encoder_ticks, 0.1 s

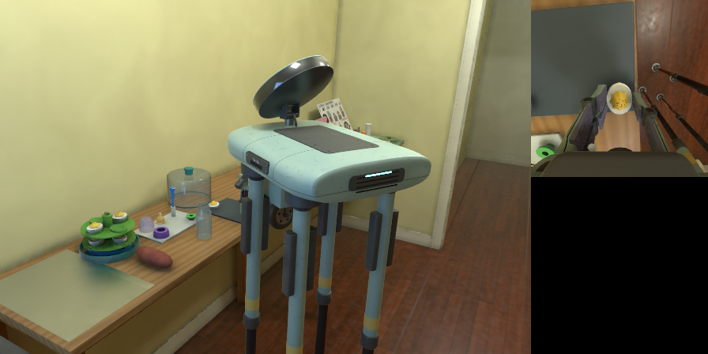R joints 82 98 -69 139 -69 97 -55, 513 -55 48, 0 0 -100, -91 -41 0, 40. Torso joints 616. Base. Camera -940 686 755, 83 -46 -33, -48 -88 3
2986,3163,1261,3634,1266,3150,1428,40,616,0,0,2048

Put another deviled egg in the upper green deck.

2973,3210,1329,3599,1343,3170,1483,39,616,0,0,2048
